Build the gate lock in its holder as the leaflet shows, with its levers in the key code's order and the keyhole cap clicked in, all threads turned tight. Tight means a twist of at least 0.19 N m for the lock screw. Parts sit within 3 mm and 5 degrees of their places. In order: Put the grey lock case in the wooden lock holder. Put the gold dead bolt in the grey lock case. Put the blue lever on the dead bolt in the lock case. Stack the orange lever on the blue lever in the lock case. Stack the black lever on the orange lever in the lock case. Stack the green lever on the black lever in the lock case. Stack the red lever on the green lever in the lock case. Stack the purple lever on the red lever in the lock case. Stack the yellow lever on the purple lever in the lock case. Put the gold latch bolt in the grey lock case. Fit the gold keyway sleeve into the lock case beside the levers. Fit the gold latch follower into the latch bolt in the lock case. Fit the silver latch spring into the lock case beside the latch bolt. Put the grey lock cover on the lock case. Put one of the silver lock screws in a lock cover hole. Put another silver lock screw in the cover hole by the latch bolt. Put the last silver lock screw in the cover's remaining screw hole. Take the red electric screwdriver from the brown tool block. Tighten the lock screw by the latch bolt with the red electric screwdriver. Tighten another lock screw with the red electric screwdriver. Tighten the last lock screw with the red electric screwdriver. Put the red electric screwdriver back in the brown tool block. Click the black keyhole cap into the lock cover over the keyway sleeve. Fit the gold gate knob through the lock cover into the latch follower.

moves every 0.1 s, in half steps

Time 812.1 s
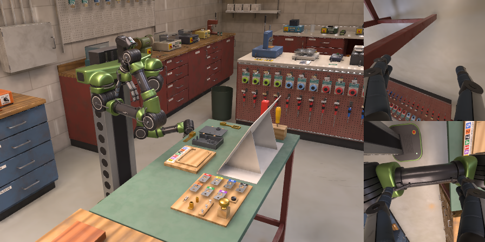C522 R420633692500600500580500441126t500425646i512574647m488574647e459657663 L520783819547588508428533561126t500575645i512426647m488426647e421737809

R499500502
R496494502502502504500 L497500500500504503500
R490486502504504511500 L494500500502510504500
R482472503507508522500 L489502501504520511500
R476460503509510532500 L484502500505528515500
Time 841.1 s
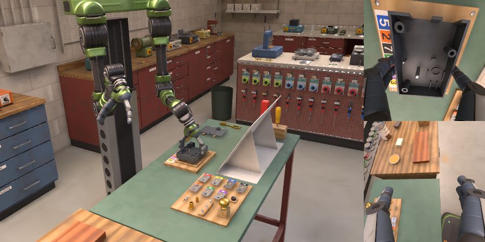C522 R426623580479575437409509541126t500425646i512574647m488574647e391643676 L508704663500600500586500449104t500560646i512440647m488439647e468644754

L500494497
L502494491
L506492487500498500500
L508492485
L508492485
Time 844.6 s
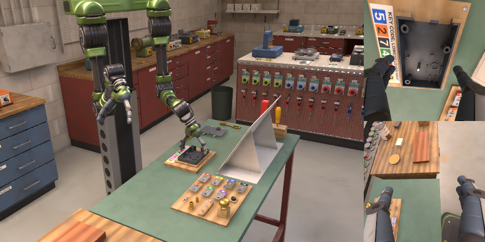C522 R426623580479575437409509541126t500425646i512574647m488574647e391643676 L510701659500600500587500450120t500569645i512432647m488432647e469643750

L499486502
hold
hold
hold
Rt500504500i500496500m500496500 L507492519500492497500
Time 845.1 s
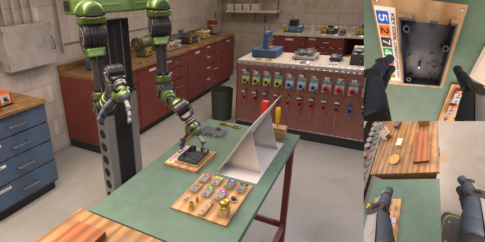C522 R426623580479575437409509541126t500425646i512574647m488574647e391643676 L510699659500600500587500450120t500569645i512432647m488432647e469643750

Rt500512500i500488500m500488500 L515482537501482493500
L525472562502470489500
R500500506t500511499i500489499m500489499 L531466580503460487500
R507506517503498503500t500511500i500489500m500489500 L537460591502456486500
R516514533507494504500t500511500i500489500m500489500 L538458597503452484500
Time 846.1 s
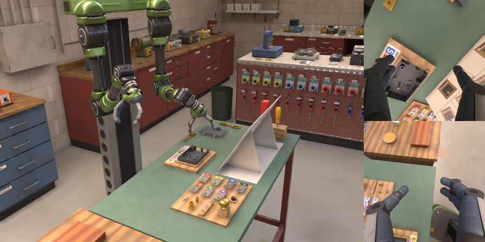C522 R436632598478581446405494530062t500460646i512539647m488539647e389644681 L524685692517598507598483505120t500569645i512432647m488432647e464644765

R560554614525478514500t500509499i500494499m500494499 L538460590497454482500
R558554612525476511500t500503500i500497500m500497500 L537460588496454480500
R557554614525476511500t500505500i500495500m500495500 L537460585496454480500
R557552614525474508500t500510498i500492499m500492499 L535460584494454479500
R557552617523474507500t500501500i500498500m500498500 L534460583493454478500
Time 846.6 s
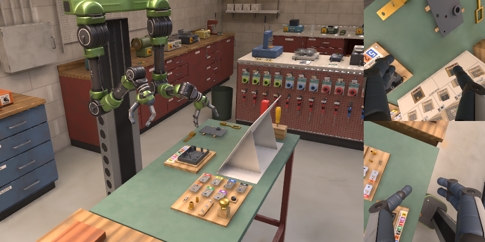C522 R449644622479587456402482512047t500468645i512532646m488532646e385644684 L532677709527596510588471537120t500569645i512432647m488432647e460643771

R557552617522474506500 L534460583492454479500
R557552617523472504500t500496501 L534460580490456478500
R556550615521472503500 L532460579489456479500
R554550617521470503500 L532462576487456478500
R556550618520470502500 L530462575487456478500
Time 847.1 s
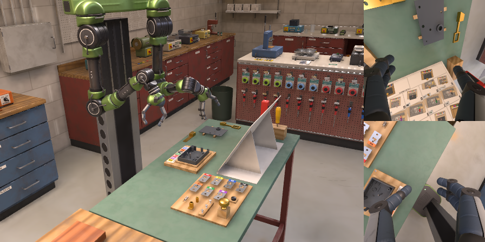C522 R460654645483592465403478490051t500465646i512533646m488533646e382644684 L539669725537592512567464565120t500569645i512432647m488432647e456642774

R556550618520470499500 L530462575486458477500
R556550618518470497500 L529462573486458477500
R555550620518470497500 L529462573483458477500
R556550618518470497500 L527462572483460477500
R556550618517470496500 L526462571481460476500
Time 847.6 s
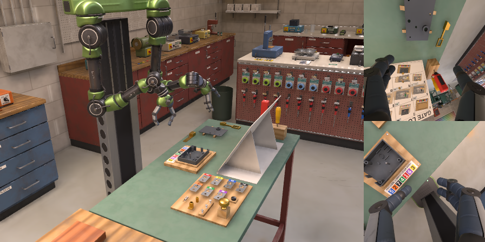C522 R472665669490596473408481467051t500465646i512533646m488533646e383644683 L546661740548587514540465585120t500569645i512432647m488432647e452642774

R556550618517470496500 L526464568481460476500
R556550618515468498500 L526464568479460476500
R557550617514468496500 L524464566479462476500
R557550617514468496500 L524464566477462477500
R559550618515470495500 L524464564476462476500
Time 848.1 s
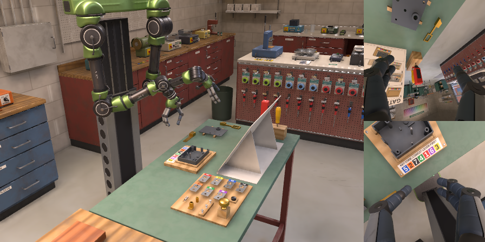C522 R484675693496598480417486446051t500465646i512533646m488533646e389644683 L552654754558580515510475596120t500569645i512432647m488432647e449642772

R560550617515470498500 L523464562476464476500
R560550617515470498500 L521464561476464476500
R561550615515470498500 L521464561473464476500
R561552615515470498500 L519464560473466476500
R563552614515470498500 L518464558471466475500
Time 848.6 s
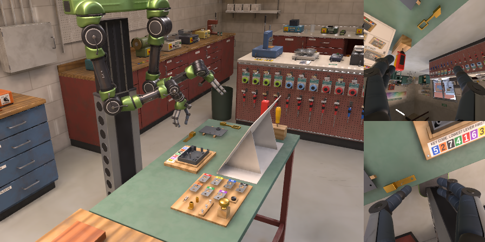C522 R496686717500599489430492429051t500465646i512533646m488533646e400643686 L557647766566573516482494598120t500569645i512432647m488432647e449642767

R561552612514470499500 L518464558471466475500
R563552611514470499500 L516464557471468475500
R561552609516472500500 L516464557470468476500
R559550602516474500500 L515464556470470476500
R545550576511480499500 L515464556469470475500
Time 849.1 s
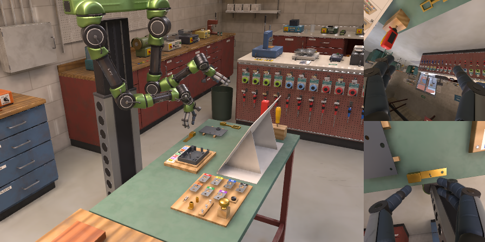C522 R508697739499600498446498416051t500465646i512534646m488533646e417638694 L561640778574565517462520590120t500569645i512432647m488432647e452643763

R529548546 L513466554469470475500
R511540521504494498500 L512464553466472475500
R503528508 L510464552466472475500
R502516501 L510464552466474475500
R500512500 L510464552464474474500
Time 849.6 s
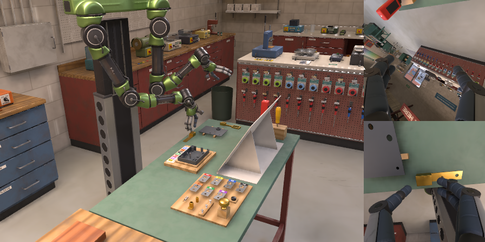C522 R511704743500600500449500414051t500465646i512534646m488534646e422636696 L564633788581555518452547574120t500569645i512432647m488432647e457643760

L510464552463476475500
L509466550463476475500
L509466550463478475500
L507466549463478475500
L507466549463478475500
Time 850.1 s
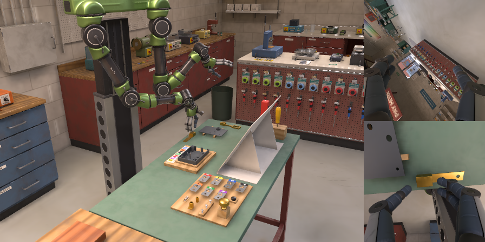C522 R511705743500600500449500414051t500465646i512534646m488533646e423636696 L567626798587546518452570552120t500569645i512432647m488432647e464644760

L509466548463476475500
L510466549463476475500
L510466549464478474500
L509468545466480475500
L505472539470482479500
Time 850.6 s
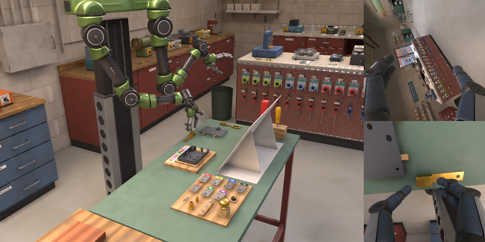C522 R511705743500600500449500414051t500465646i512534646m488534646e422636696 L570619808591535522461589522120t500569645i512432647m488432647e470644763

L502480525479488484500
hold
hold
L496496502
hold
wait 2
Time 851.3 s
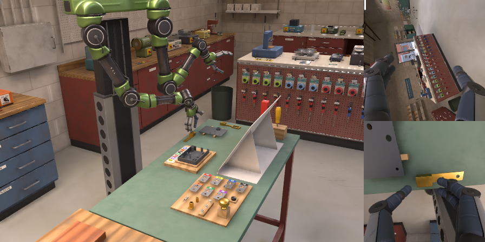C522 R511705743500600500449500414051t500465646i512534646m488534646e422636696 L570617811592532524465592514120t500569645i512432647m488432647e472643764

hold
L496498499
R497498497
hold
L496498499
R497500500
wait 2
R497508500
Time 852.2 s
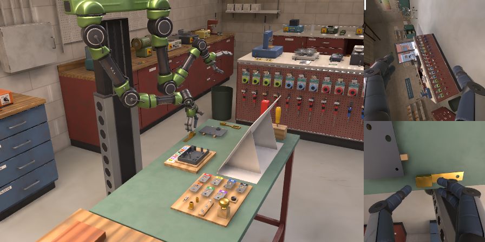C522 R511705743500600500449500414051t500465646i512534646m488533646e422636696 L570617811592532524465592514120t500569645i512432647m488432647e472643764

R497520500
R497530500
R497536500
R497536500
R497532500
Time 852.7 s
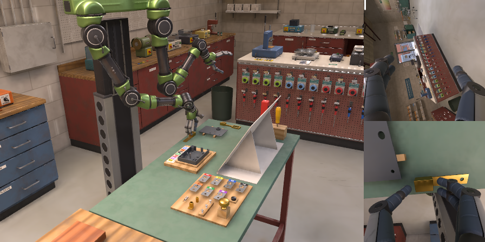C522 R511711743500600500449500414051t500465646i512534646m488533646e424635697 L570617811592532524465592514120t500569645i512432647m488432647e472643764

R498520499
hold
hold
hold
hold
Rt500508500i500492500m500492500
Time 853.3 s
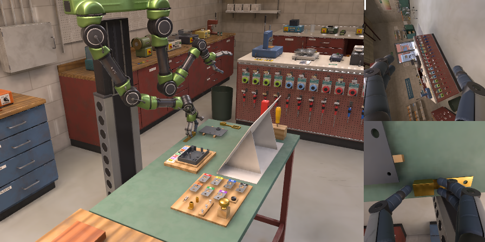C522 R511714743500600500449500414051t500465646i512533646m488533646e424635697 L570617811592532524465592514120t500569645i512432647m488432647e472643764

Rt500504500i500498500m500498500
Rt500513497i500490498m500490498
Rt500505500i500495500m500495500
Rt500499500
Rt500506499i500496500m500496500
Rt500518494i500487496m500487496
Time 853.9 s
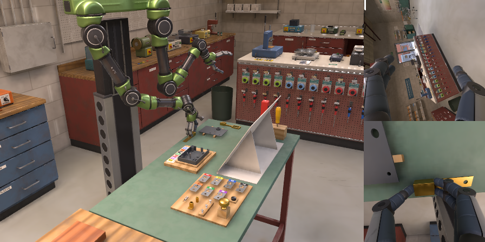C522 R511714743500600500449500414036t500473645i512526647m488526647e424635697 L570617811592532524465592514120t500569645i512432647m488432647e472643764

Rt500529488i500480493m500480493
Rt500527489
Ri500480494m500480494
R497498500t500525491
hold
Rt500524491i500481494m500481494
hold
R497496500t500523491
R497480500
R500462494
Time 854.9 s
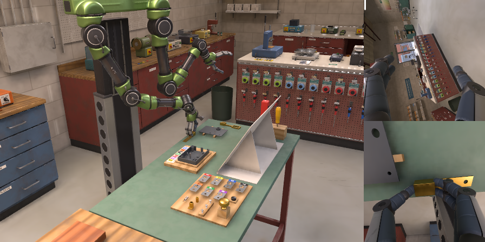C522 R511712743500600500449500414034t500475644i512526646m488526646e424635697 L570617811592532524465592514120t500569645i512432647m488432647e472643764

R507446474
R514438448
R517436417
R520438392
R519442375497500500500
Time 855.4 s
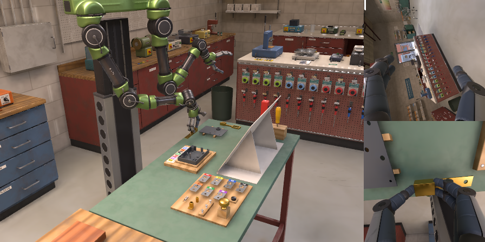C522 R515701729500600500449500414034t500475644i512526646m488526646e422637692 L570617811592532524465592514120t500569645i512432647m488432647e472643764

R513448367
R504456362496500502500
R498466360496498502500
R496474359
R498484357
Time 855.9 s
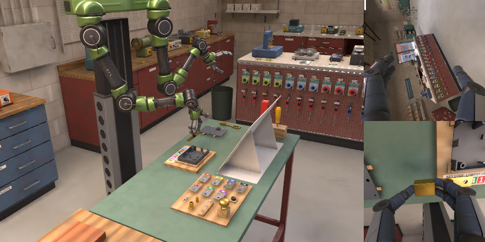C522 R516693701500600499450499413034t500475644i512526646m488526646e420638684 L570617811592532524465592514120t500569645i512432647m488432647e472643764

R501490357500500500500
R502496364503500500500
R503512394
R501526429
R498528463500500500500
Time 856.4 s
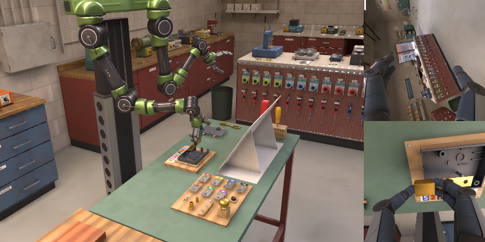C522 R517695679500600500450500413034t500475644i512526646m488526646e422637677 L570617811592532524465592514120t500569645i512432647m488432647e472643764

R498522485
R498514496
R498510499
R497506500
hold
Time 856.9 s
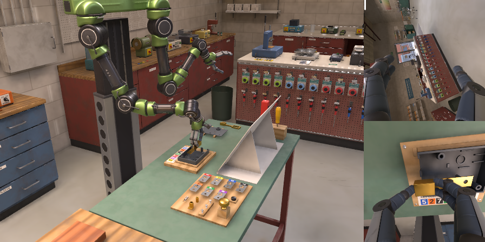C522 R517699677500600500450500413034t500475644i512526646m488526646e423637676 L570617811592532524465592514120t500569645i512432647m488432647e472643764

hold
R497498500
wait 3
R497496500497502500500
R499496502
hold
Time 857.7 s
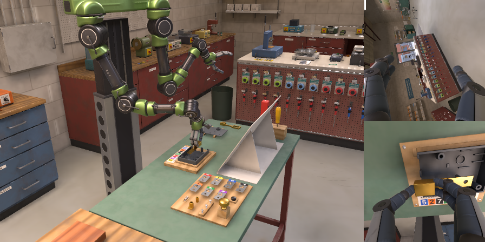C522 R517699677500600499449499414034t500475644i512526646m488526646e423637677 L570617811592532524465592514120t500569645i512432647m488432647e472643764

R499498502
R497502500
R497506500t500522492
R497508500
R497510500
